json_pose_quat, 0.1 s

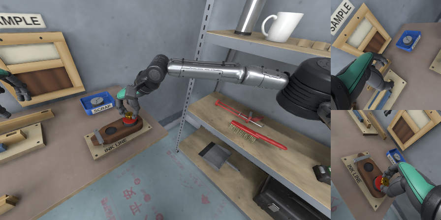R 571 2 77, -1 1 -100, 61 80 0, 22, tips 15 29 124, 24 66 125, 5 66 125, -10 42 57, -22 41 51. L 573 301 158, 0 0 -100, -100 1 0, 60, tips 15 -9 124, 23 -84 126, 6 -84 125, -10 -40 66, -21 -39 59. Base. Camera 214 -23 393, 73 -23 -64, -24 -97 7
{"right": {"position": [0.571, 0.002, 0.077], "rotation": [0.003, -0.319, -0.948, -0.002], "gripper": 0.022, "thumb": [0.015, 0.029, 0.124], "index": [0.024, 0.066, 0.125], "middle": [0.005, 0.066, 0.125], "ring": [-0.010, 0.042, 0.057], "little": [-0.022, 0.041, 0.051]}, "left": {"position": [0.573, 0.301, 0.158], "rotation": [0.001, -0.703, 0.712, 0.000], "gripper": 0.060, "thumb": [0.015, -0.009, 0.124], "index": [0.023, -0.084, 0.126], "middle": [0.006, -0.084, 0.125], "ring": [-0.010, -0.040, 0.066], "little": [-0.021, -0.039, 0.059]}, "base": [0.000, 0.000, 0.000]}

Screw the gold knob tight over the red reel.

{"right": {"rotation": [0.006, -0.452, -0.892, 0.003], "gripper": 0.007, "thumb": [0.019, 0.060, 0.111], "index": [0.022, 0.051, 0.121], "middle": [0.006, 0.051, 0.119], "little": [-0.021, 0.041, 0.051]}, "left": {"ring": [-0.010, -0.040, 0.065]}}
